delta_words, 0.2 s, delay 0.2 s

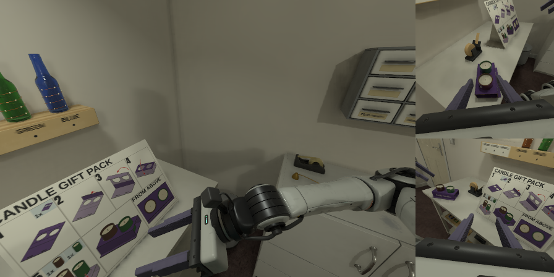R -122 362 180, -87 50 -2, -2 0 100, 65. L -468 422 -238, -9 59 80, 99 0 11, 69. Base. Camera 1360, 0 47 88, 100 0 0

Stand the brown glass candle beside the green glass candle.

R right 0 L right 3 up 13 near 22 tipaway 0
